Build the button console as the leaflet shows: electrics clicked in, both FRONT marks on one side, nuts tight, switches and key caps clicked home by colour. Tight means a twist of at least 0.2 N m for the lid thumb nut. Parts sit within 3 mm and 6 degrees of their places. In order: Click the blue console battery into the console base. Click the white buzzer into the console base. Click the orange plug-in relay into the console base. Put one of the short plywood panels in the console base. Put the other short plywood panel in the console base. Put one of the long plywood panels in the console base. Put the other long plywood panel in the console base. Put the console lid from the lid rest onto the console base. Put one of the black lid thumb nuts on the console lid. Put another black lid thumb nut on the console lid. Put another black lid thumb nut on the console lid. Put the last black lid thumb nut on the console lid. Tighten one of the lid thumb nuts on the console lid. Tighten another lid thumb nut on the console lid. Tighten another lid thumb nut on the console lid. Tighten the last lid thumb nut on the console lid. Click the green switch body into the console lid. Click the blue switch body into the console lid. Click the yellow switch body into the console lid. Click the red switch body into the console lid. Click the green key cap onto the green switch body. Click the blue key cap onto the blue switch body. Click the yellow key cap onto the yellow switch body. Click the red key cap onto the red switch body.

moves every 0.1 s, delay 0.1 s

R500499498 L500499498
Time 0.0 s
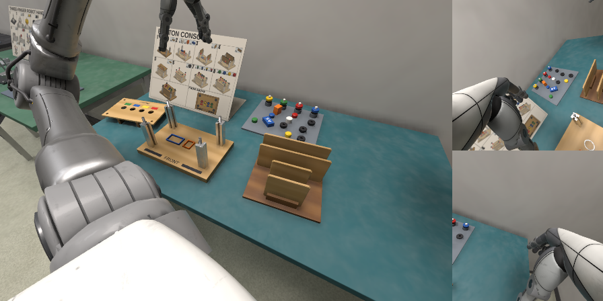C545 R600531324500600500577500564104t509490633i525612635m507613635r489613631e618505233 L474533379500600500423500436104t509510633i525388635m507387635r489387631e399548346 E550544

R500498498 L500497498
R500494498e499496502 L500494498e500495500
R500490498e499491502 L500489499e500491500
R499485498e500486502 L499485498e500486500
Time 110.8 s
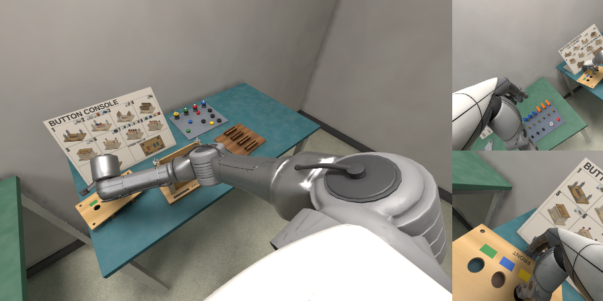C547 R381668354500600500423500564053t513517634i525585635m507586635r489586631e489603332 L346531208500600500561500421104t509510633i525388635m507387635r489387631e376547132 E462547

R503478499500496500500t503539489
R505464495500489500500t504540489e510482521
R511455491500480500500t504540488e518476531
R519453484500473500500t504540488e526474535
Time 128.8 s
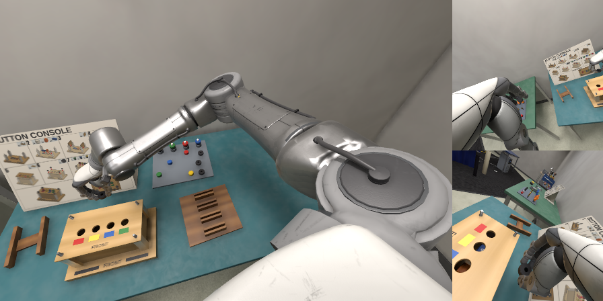C547 R389639325501600499400501490019t515530634i525565635m506565635r489546560e496568355 L346532208500600500561500421104t509510633i525388635m507387635r489387631e376548132 E462547

R464489464501510501500t500520494
R472495473501507501500t500520494e468507477
R481500481501504501500t500520494
R491501490500502501500t500520494
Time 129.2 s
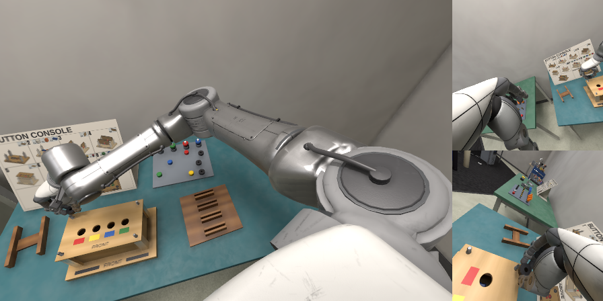C547 R377637314500600500400500500019t515530634i525565635m506565635r489546560e486570348 L346532208500600500561500421104t509510633i525388635m507387635r489387631e376548132 E462547

Rt500520494
Rt499520494
Rt499520494
R501500500t499520494
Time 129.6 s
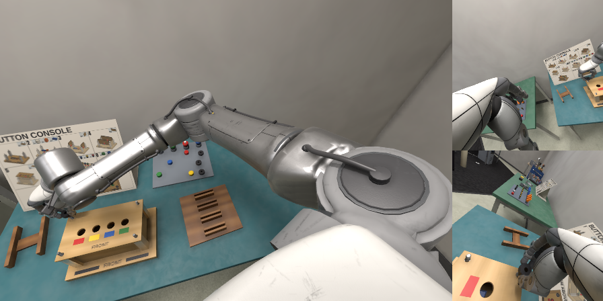C547 R376637312500600500400500501019t515530634i525565635m506565635r489546560e483572345 L346532209500600500561500421104t509510633i525388635m507387635r489387631e376547132 E462547

R500501500t499520494
R500503501501500500500t499520494
R501504501t499520494
R501505501t499520494
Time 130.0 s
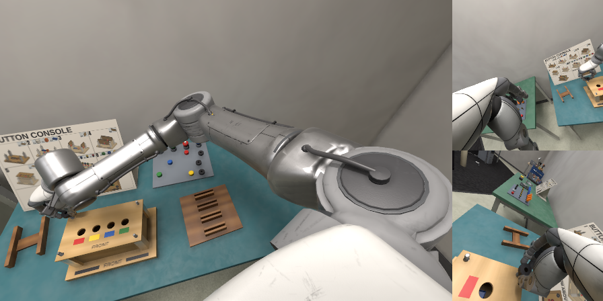C547 R375639312500600501400500501019t515530634i525565635m506565635r489546560e483572345 L346532208500600500561500421104t509510633i525388635m507387635r489387631e376548132 E462547

R501504500t499520494
R502504500t499520494
R502504500t499520494
R502505500t499520494
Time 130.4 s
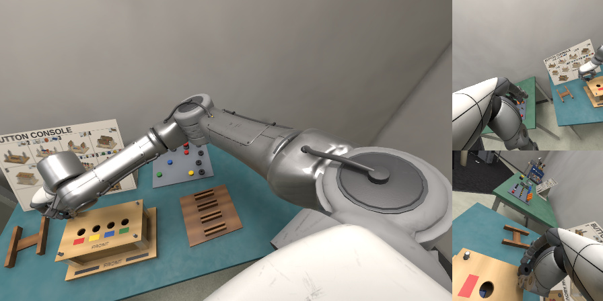C547 R375641312500600501400500501019t515530634i525565635m506565635r489546560e483574344 L346532208500600500561500421104t509510633i525388635m507387635r489387631e376547132 E462547

R502505500t498520494
R502504501t498520494
R502503501t498520494
Rt498520494
